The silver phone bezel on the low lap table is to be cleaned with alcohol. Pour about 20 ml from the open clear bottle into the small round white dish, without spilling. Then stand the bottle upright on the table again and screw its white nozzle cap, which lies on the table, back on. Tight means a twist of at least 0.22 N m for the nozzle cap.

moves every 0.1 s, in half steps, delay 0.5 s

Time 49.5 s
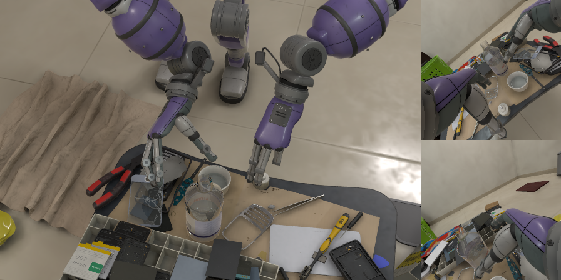C549 R495722429541557429414500450096t515488623i521606624m504606625r487607622e449644489 L535729441499600501541499591096t515512623i524394624m506394626r490460566e604654503

hold
hold
hold
hold
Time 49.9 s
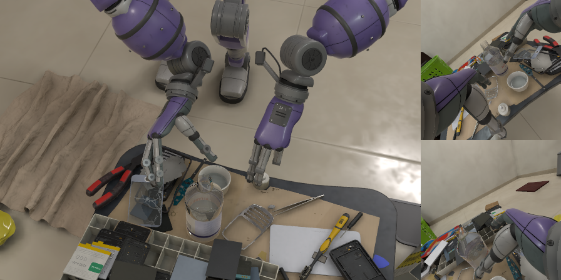C549 R495722429541557429414500450096t515488623i521606624m504606625r487607622e449644489 L535729441499600501541499591096t515512623i524394624m506394626r490460566e604654503

hold
hold
hold
hold
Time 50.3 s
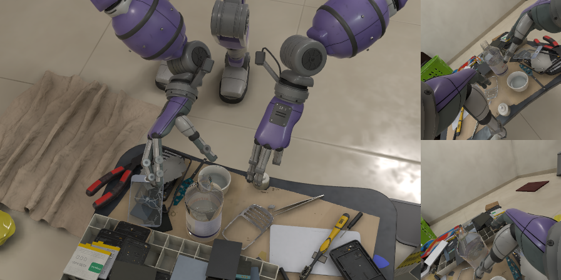C549 R495722429541557429414500450096t515488623i521606624m504606625r487607622e449644489 L535729441499600501541499591096t515512623i524394624m506394626r490460566e604654503

hold
hold
hold
hold
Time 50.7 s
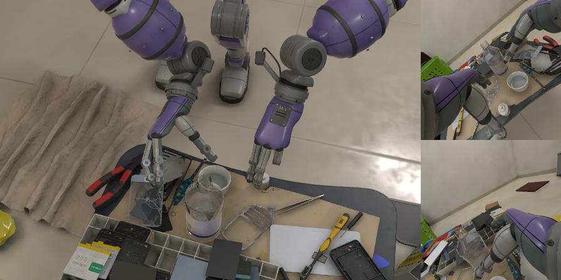C549 R495722429541557429414500450096t515488623i521606624m504606625r487607622e449644489 L535729441499600501541499591096t515512623i524394624m506394626r490460566e604654503

hold
hold
hold
hold
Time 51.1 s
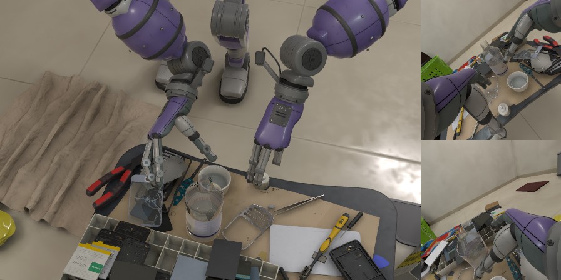C549 R495722429541557429414500450096t515488623i521606624m504606625r487607622e449644489 L535729441499600501541499591096t515512623i524394624m506394626r490460566e604654503

hold
hold
hold
hold
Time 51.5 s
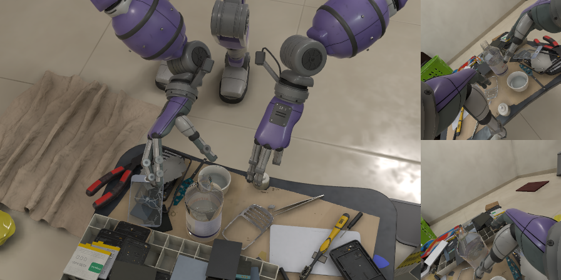C549 R495722429541557429414500450096t515488623i521606624m504606625r487607622e449644489 L535729441499600501541499591096t515512623i524394624m506394626r490460566e604654503

hold
hold
hold
hold
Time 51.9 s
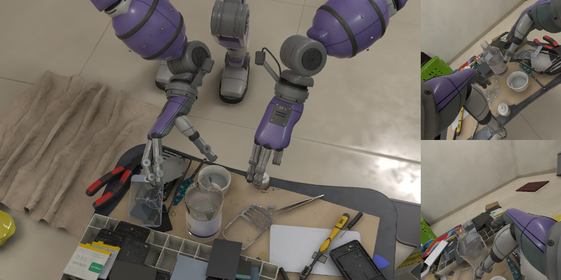C549 R495722429541557429414500450096t515488623i521606624m504606625r487607622e449644489 L535729441499600501541499591096t515512623i524394624m506394626r490460566e604654503

hold
hold
hold
hold
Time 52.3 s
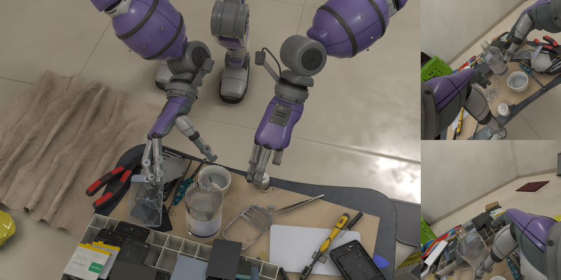C549 R495722429541557429414500450096t515488623i521606624m504606625r487607622e449644489 L535729441499600501541499591096t515512623i524394624m506394626r490460566e604654503

hold
hold
hold
hold
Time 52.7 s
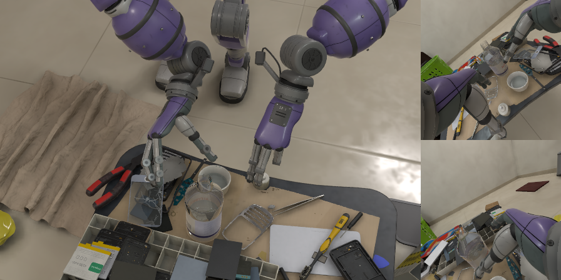C549 R495722429541557429414500450096t515488623i521606624m504606625r487607622e449644489 L535729441499600501541499591096t515512623i524394624m506394626r490460566e604654503

hold
hold
hold
hold
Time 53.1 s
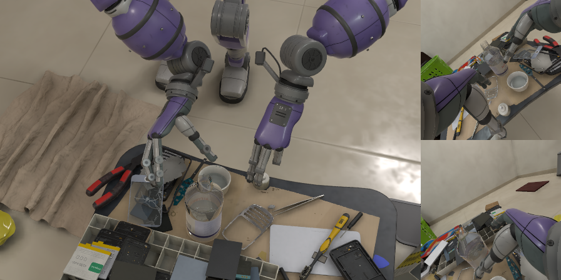C549 R495722429541557429414500450096t515488623i521606624m504606625r487607622e449644489 L535729441499600501541499591096t515512623i524394624m506394626r490460566e604654503

hold
hold
hold
hold
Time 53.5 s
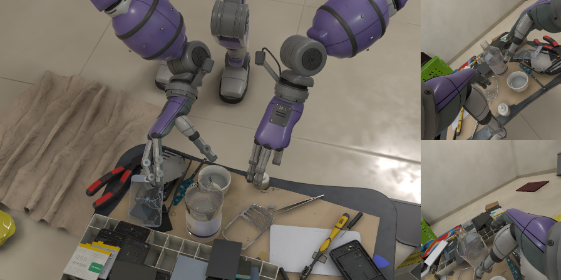C549 R495722429541557429414500450096t515488623i521606624m504606625r487607622e449644489 L535729441499600501541499591096t515512623i524394624m506394626r490460566e604654503

hold
hold
hold
hold
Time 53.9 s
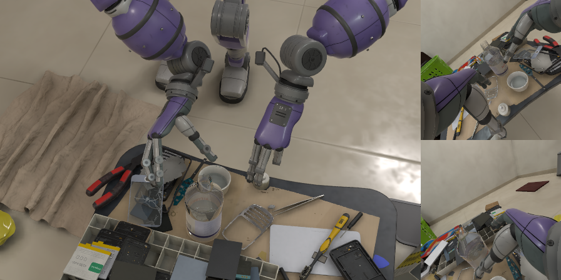C549 R495722429541557429414500450096t515488623i521606624m504606625r487607622e449644489 L535729441499600501541499591096t515512623i524394624m506394626r490460566e604654503

hold
hold
hold
hold
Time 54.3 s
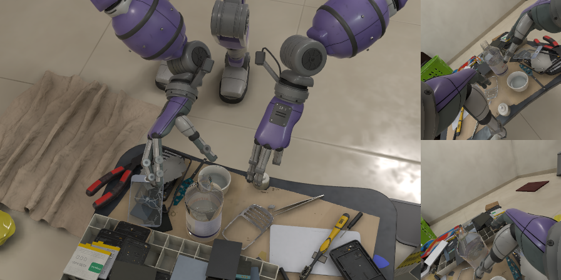C549 R495722429541557429414500450096t515488623i521606624m504606625r487607622e449644489 L535729441499600501541499591096t515512623i524394624m506394626r490460566e604654503

hold
hold
hold
hold
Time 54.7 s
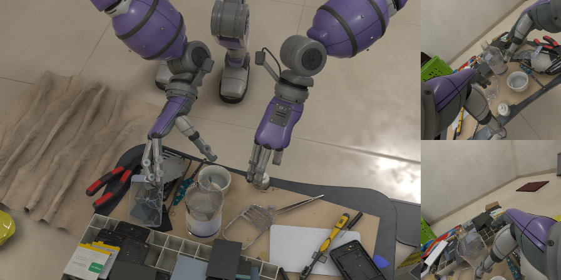C549 R495722429541557429414500450096t515488623i521606624m504606625r487607622e449644489 L535729441499600501541499591096t515512623i524394624m506394626r490460566e604654503

hold
hold
hold
hold
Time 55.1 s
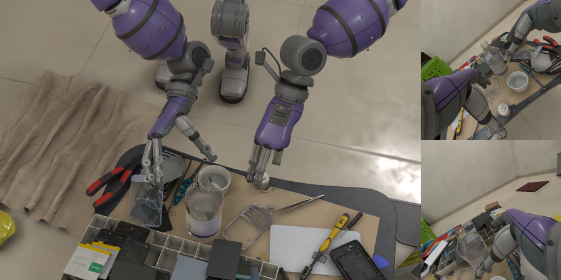C549 R495722429541557429414500450096t515488623i521606624m504606625r487607622e449644489 L535729441499600501541499591096t515512623i524394624m506394626r490460566e604654503

hold
hold
hold
hold
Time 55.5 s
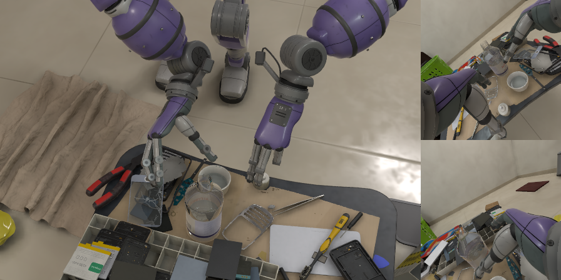C549 R495722429541557429414500450096t515488623i521606624m504606625r487607622e449644489 L535729441499600501541499591096t515512623i524394624m506394626r490460566e604654503

hold
hold
hold
hold
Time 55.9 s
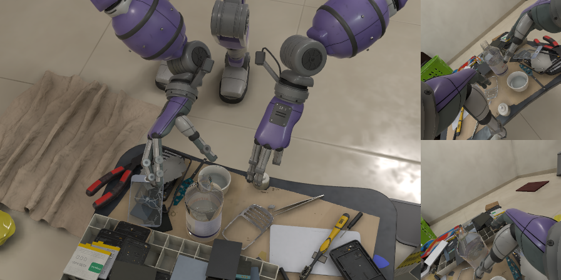C549 R495722429541557429414500450096t515488623i521606624m504606625r487607622e449644489 L535729441499600501541499591096t515512623i524394624m506394626r490460566e604654503

hold
hold
hold
hold
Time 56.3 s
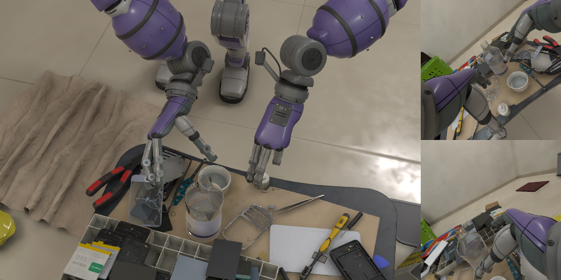C549 R495722429541557429414500450096t515488623i521606624m504606625r487607622e449644489 L535729441499600501541499591096t515512623i524394624m506394626r490460566e604654503

hold
hold
hold
hold
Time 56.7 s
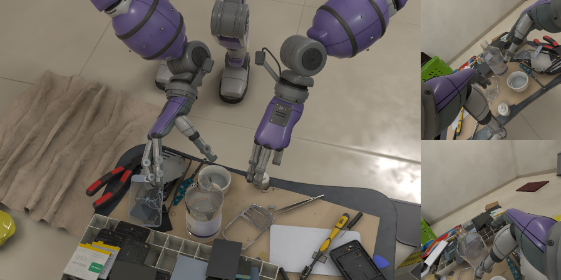C549 R495722429541557429414500450096t515488623i521606624m504606625r487607622e449644489 L535729441499600501541499591096t515512623i524394624m506394626r490460566e604654503

hold
hold
hold
hold
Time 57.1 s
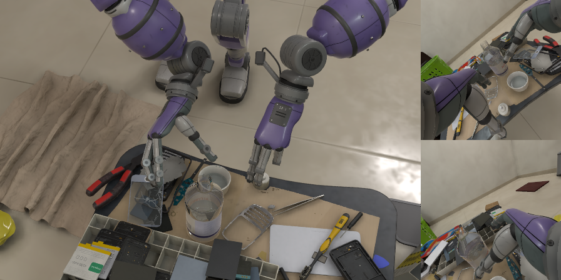C549 R495722429541557429414500450096t515488623i521606624m504606625r487607622e449644489 L535729441499600501541499591096t515512623i524394624m506394626r490460566e604654503

hold
hold
hold
hold
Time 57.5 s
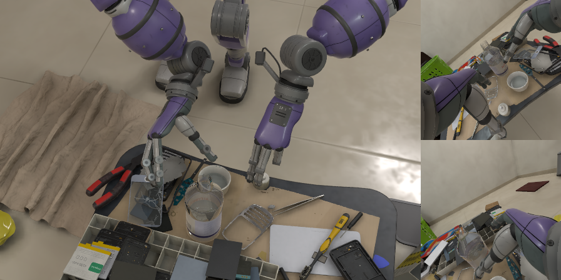C549 R495722429541557429414500450096t515488623i521606624m504606625r487607622e449644489 L535729441499600501541499591096t515512623i524394624m506394626r490460566e604654503

hold
hold
L500506500t500496501i500504501m501501499
L500514500499500497500t500488501i500510501m501506499
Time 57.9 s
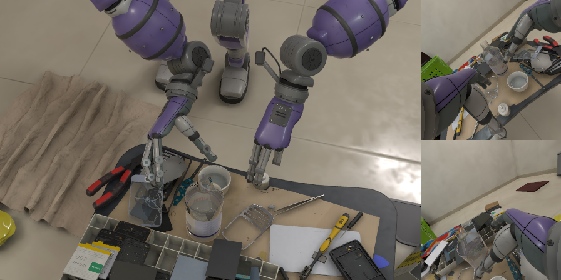C549 R495722429541557429414500450096t515488623i521606624m504606625r487607622e449644489 L535729441499600501541499591096t515512623i524394624m506394626r490460566e604654503

L500524500t500483501i500514501m500512500
L500534500t500486500i500512500m500513500
L499542502t500487500i500512500m500513500
L501544503t500488500i500512500m500512500
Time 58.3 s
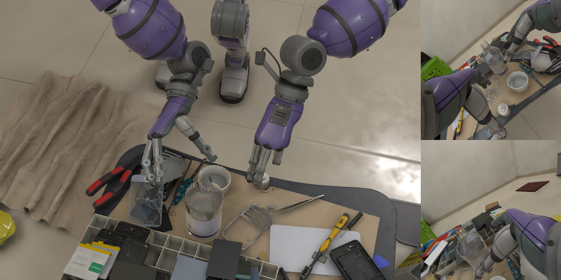C549 R495722429541557429414500450096t515488623i521606624m504606625r487607622e449644489 L535729441499600501541499591096t515512623i524394624m506394626r490460566e604654503

L500540500498500499500t500493500i500511500m500512500
L500536500t500495500i500505500m500506500
L498528499i500503500m500505500
L500522500t500498500i500502500m500501500
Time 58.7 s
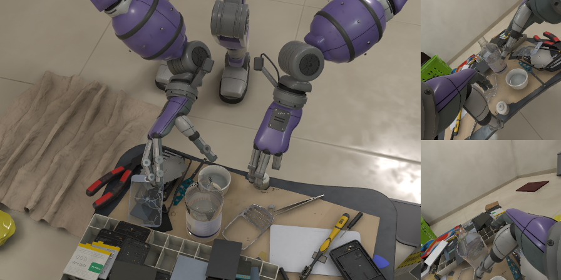C549 R495722429541557429414500450096t515488623i521606624m504606625r487607622e449644489 L535735441500600501541499591072t515495624i523409625m506407625r490460566e602658503

L500516500t501486498i500508499m500507499r500500498
L500510500t500499500i500501500m500501500r500500501
L500504500m500501500r500500501
Lr500500501
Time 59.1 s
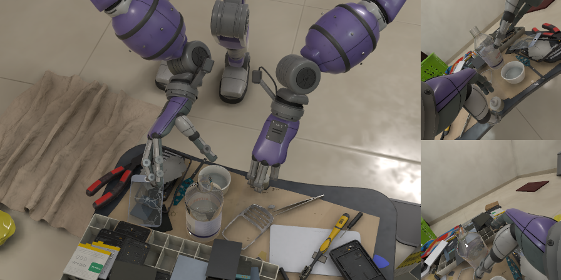C549 R495722429541557429414500450096t515488623i521606624m504606625r487607622e449644489 L535743442501600500541500591051t515486624i523421625m506419625r490460566e599662504

hold
hold
Rt500505501i500495501m500495500r500495500 Lt500495500i500505500m500504500
hold
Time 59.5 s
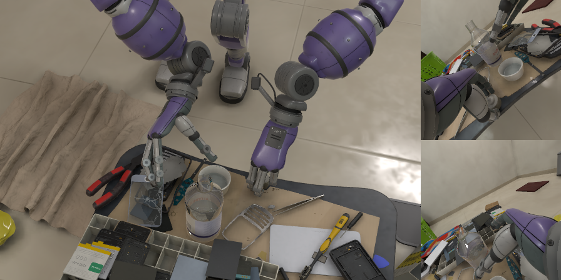C549 R495722429541557429414500450096t515488623i521606624m504606625r487607622e449644489 L535746442501600500541500591040t516479624i523425625m506423625r490460566e598664504

Rt500504501i500495501m500495500r500495500 Lt500495500i500505500m500504500
Rt500505500i500495500m500495500r500495500 Lt500496500i500505500m500504500
Rm500495500r500495500 Lt500497500i500505500m500504500
Rt500508501i500497500m500498500 Lt500497500i500505500m500504500
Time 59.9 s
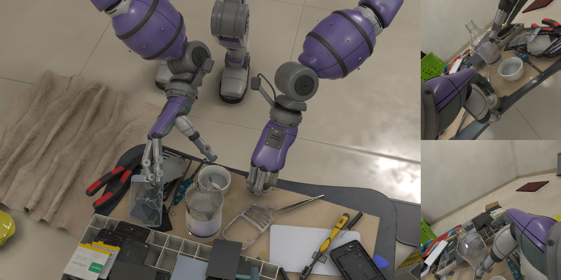C549 R495722429541557429414500450096t515488623i521606624m504606625r487607622e449644489 L535746442501600500541500591046t515484624i523423625m506422625r490460566e598664504

Rt500501500m500498500 Lt500496500i500505500m500504500
Lt500499500i500503500m500504500
Lt500501500i500500499m500504501
Lm500504501
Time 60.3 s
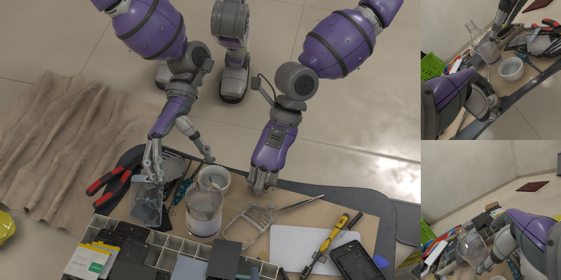C549 R495722429541557429414500450088t515495624i521597626m504599625r488599622e449644489 L535746442501600500541500591034t515478624i523430625m506428625r490460566e598664504

Lt500494499i500504499m500501499
Lt501482496i499509498m500505497r500500498
Lt501480495i499510498m500506496r500500497
Lt502479494i499511497m500509496r500500497
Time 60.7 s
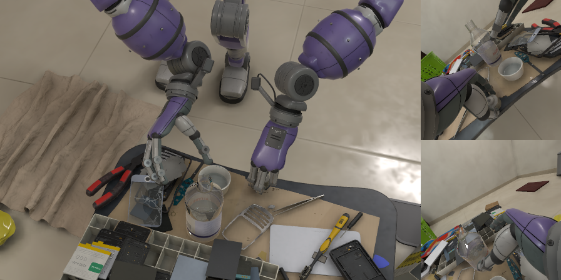C549 R495722429541557429414500450083t515498624i521596626m504597625r488597622e449644489 L535746442501600500541500591029t515477625i524433626m506432625r490460566e598664504

L500496500t503479494i498512497r500500497
L500488500t503479494m499510497r500500497
R501502498 L500474496499500502500t503478493i498512496r500500497e509480493
R504504495 L499458491t503477493i498513496m499510496r500500497
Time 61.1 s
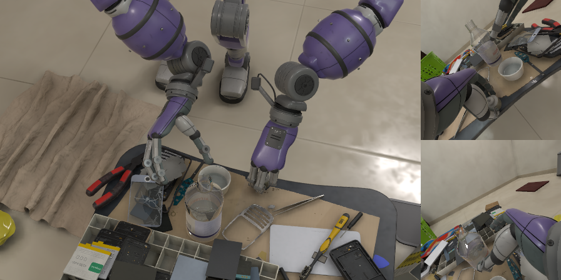C549 R495722429541557429414500450084t515497624i521596626m504597625r488597622e449644489 L535746442501600500541500591027t515476624i524434625m506434625r490460566e598664504

R507506488 L497442481497502503500r500499497
R511510483 L492430473495506502500t503476493m500510496
R516516476 L487418462494508504500t503475492i498514496r500499498
R518518471499500502500 L485414453493508506500m500510496r500499498
